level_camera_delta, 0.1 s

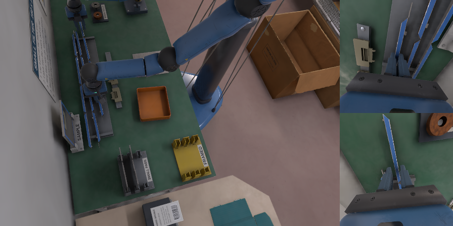R -362 1035 960, 0 100 0, 95 0 32, 24. L -220 1052 537, 0 100 -1, -95 -1 -32, 9. Base. Camera 1082, 11 90 41, 99 -12 0

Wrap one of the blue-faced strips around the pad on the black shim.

R500508501500500500500 L500500500500500500491 B500500500
